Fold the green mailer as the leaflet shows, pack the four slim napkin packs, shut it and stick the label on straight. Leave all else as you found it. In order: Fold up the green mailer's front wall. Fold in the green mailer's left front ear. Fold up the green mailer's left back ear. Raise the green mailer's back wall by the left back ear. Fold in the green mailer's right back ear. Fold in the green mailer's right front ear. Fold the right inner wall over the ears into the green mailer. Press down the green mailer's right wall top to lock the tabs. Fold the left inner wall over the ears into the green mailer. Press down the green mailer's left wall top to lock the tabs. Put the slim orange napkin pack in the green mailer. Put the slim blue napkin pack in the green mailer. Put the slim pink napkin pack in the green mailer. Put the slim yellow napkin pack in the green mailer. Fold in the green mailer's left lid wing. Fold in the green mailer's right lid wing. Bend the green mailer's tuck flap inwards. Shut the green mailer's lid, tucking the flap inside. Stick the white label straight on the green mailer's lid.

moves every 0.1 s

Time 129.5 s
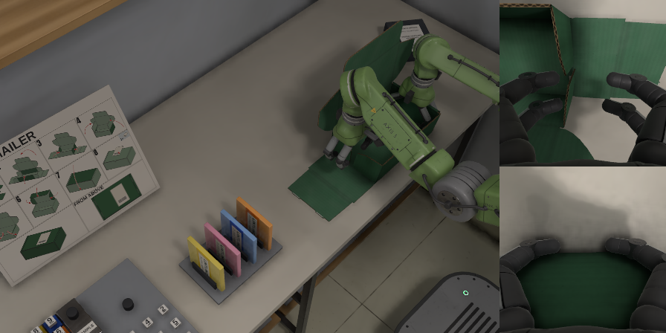C553 R612809526499600500569501428048t519468631i518532630m482534628r482469628e673744478 L560787476507599508428510431049t518533631i518467630m482468631r482532631e605740415

Rr500497504 L464516466505501493500
Rm500497505 L465522467505503494500
Rr500496504 L470526469504507495500
Rm500497505r500496505 L475528473503511497500
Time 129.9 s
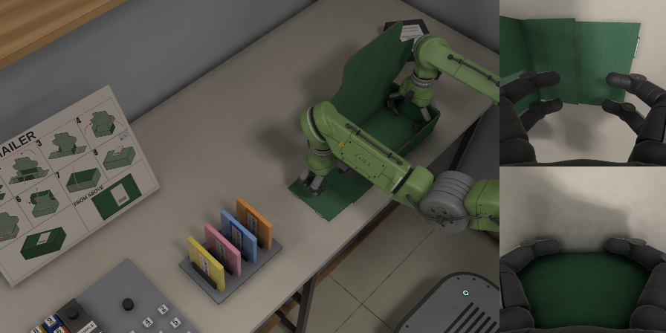C553 R612809526499600500569501428048t519468631i518532631m482533629r482469629e673744479 L546795462518597515426523436049t518532631i518468630m482468631r482532631e598742410

Rm500497505r500495505 L481526478502512499500
Rm500497506 L486521484501510499500
L492513491500506500500
Rm500496505r500494504
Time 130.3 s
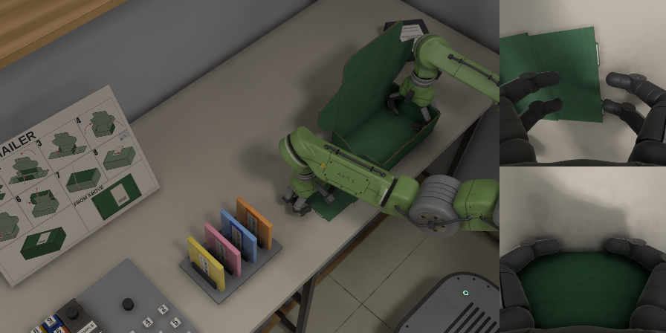C553 R612809526499600500569501428048t519468631i518532631m482533630r482469630e673744479 L540804455522596514419526448049t518532631i518468630m482468631r482532631e593743409

Rr500494504
hold
Rm500497505r500494504 L500500501
Rr500493504
L499501501
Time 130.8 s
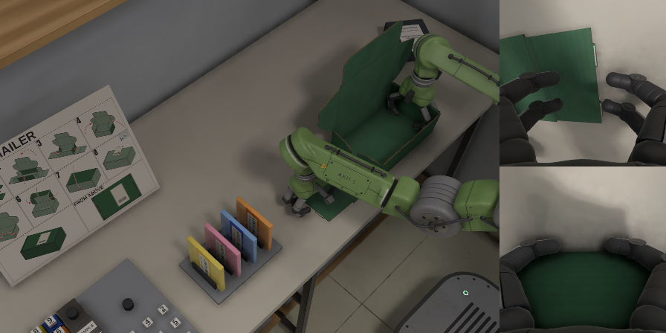C553 R612809526499600499569500428048t519468631i518532631m482533630r482469630e673744479 L540804454521597514419525448049t518532631i518468630m482468631r482532631e593743409

Rr500493505 L499501503
L499501503
Rm500497505
Rr500492504
hold
L500502501
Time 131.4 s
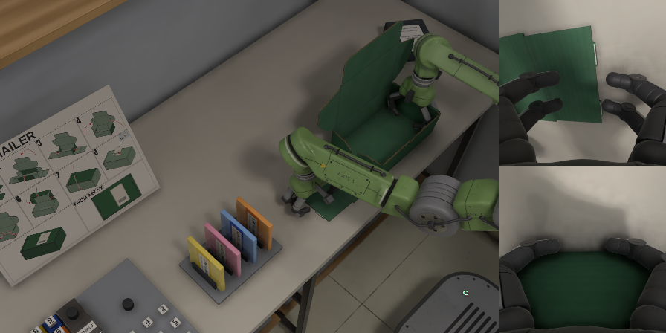C553 R612809526499600499569501428048t519468631i518532631m482532630r482469631e673744479 L540805455521597514419525448049t518532631i518468630m482468631r482532631e593743409

Rr500491504 L501506500
L502510499500500499500
L501509500
L501505501
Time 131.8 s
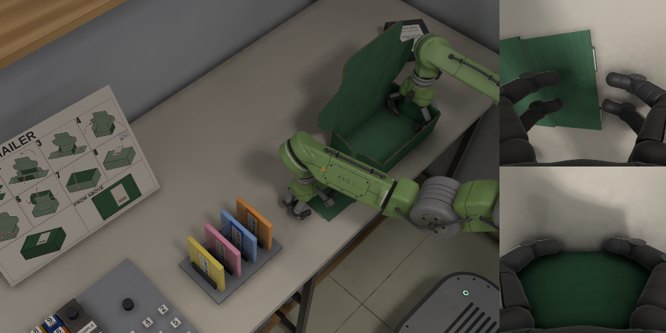C553 R612809526499600499569501428048t519468631i518532631m482532630r482468631e673744479 L540807454522597514419526448048t518532631i518468630m482468631r482532631e593743409

Rm500498505 L502503504500501500500t500500501
Rr500491504 L505503506500502500500
L506502506
L505502505t500501500
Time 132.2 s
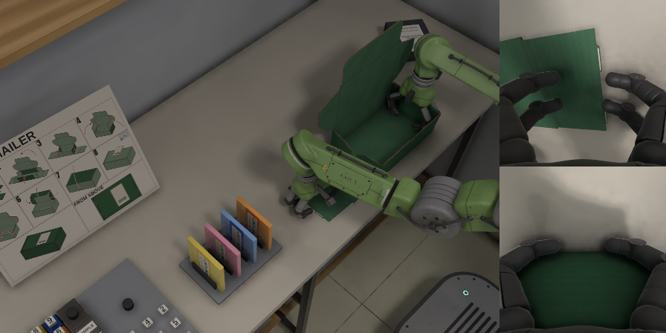C553 R612809526499600499569501428048t519468631i518532631m482532630r482468631e673744479 L542807455521597513418525449048t518532631i518468630m482468631r482533631e594744409

Rm500499505r500491504 L503502504501501500500
L502502503503501502500
L502501502507501504500r500497500
L502500501510501506500r500496500
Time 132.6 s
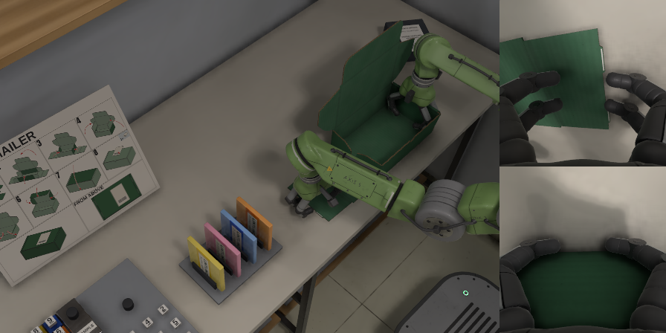C553 R612809526499600499569500428048t519468631i518532631m482532630r482468631e673744479 L542807456518597518416525451049t518532630i518468630m482468631r482536631e597745407

Rr500490504 L502500501512501508500t500500501r500495499
L502500502512500509500r500494499
Rm500500504 L502500503512497509500t500500501r500493499
L502500504512494508500r500492499
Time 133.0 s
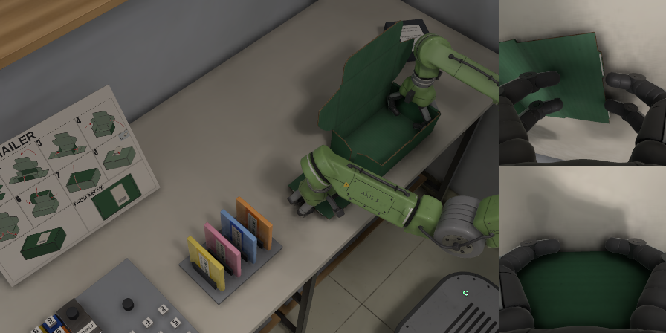C553 R612809526499600499569501428048t519468631i518532631m482532630r482468631e673744479 L542806456506594534414522454048t518532631i518468630m482468631r482535631e607750400

L502500506510490506500
L501500508509486503500r500492498
L501500509507482500500r500491498
L500501509504479497500
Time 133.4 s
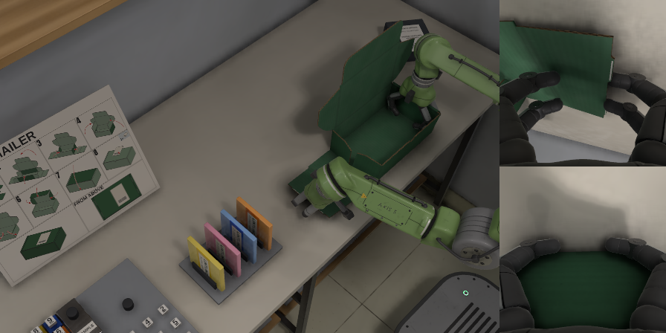C553 R612809526499600500569501428048t519468631i518532631m482532630r482468630e673745479 L542805458493589545423524440048t518532631i518468630m482468631r482534631e615753396

Rm500501504 L498501509503476495500r500491498
L497501509502473493500
L495502507498473489500
L493504506494476485500
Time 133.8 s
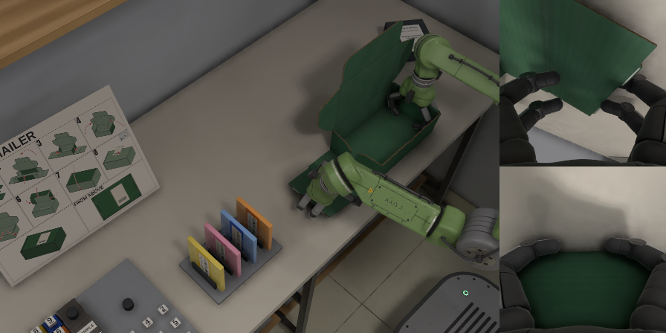C553 R612809526498600500569501428048t519468631i518532631m482532630r482468630e673745478 L540805460485590542452530417049t518532631i518468630m482468631r482530630e615752397

Rm500502505 L494506506489485480500
L498507505487498478500r500498500
L505505504489515485500t500500501r500500501
L510502504494525493500t500499501r500500501
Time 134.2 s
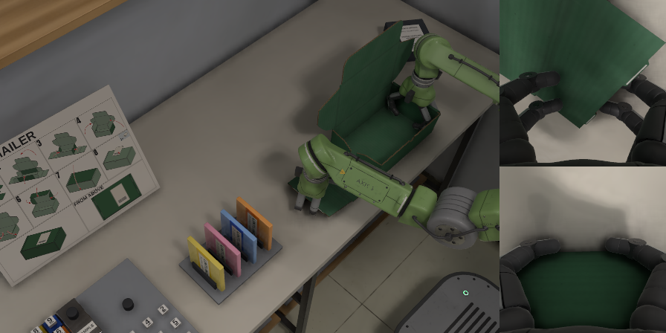C553 R612809526499600500569501428048t519468631i518532631m482532630r482468630e673745478 L540807461507596526463527411049t518532631i518468630m482468631r482527630e601746405

L508500503498519498500r500501501
Lr500502501
Lt500500499r500503501
L500501501500500500500r500503500
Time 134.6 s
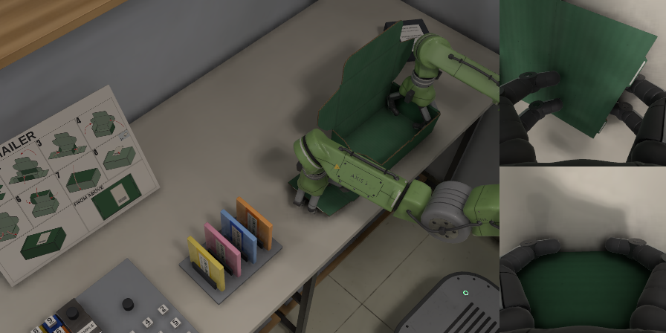C553 R612809526498600499569501428048t519468631i518532631m482532630r482468630e673744479 L542807461513597523449526418048t518532632i518468630m482468631r482529631e599745407

Rm500502505
L501499501501503499500r500502500
L507491503505515495500
L514484506509525490500
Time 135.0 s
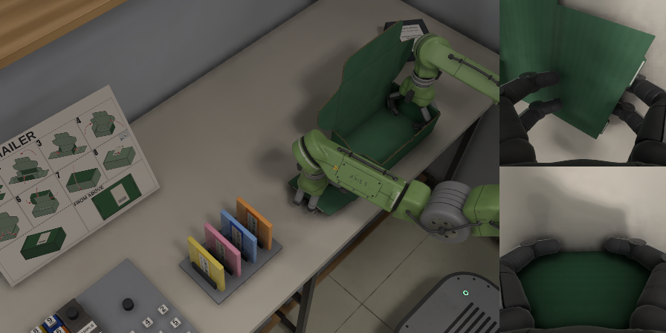C553 R612809526499600499569501428048t519468631i518532631m482532630r482468630e673744479 L544805461517595525443530424048t518532631i518468630m482468631r482532631e598745407

L516479511512519488500
Rr500490504 L514476514514507487500
L513472514514501486500
Re500501498 L513470513513500485500e492494498
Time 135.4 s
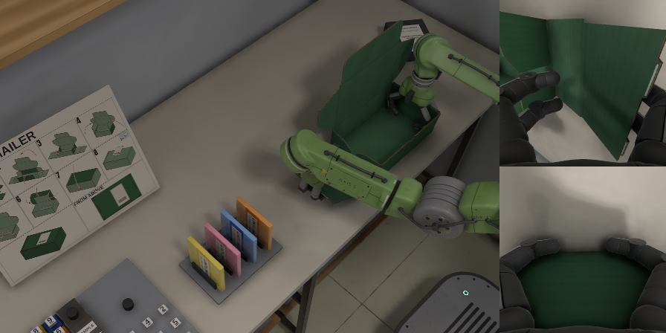C553 R612809526499600499569501428048t519468631i518532631m482532630r482468630e673744479 L550795466538584538439554442049t518532631i518468630m482468631r482533631e594741407

L513468514512500486500t500499499
L515469516512500487500
Rr500489505 L518471519511500488500r500499499
L521474522510500489500
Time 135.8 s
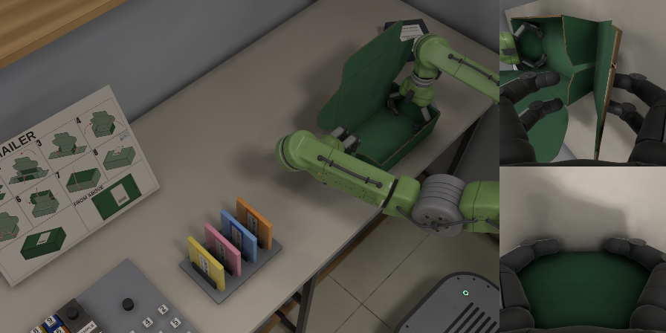C553 R612809526499600500569501428048t519468631i518532631m482532630r482468630e673744479 L557781473552568551450573453048t518532630i518468630m482468631r482533631e593739407

L523479524508500491500r500499500
L524484525507500492500
L524490525
L523495524
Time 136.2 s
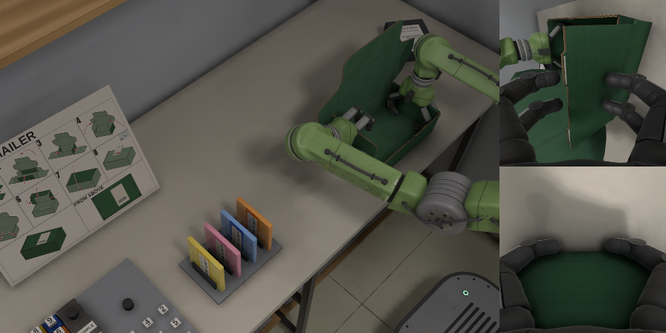C553 R612809526499600500569501428048t519468631i518532631m482532630r482468630e673744479 L567774482559558557458582460048t518532630i518468630m482468631r482532631e596739408

L520498521501500499500
L515501516502500498500
L506505508
L499510501
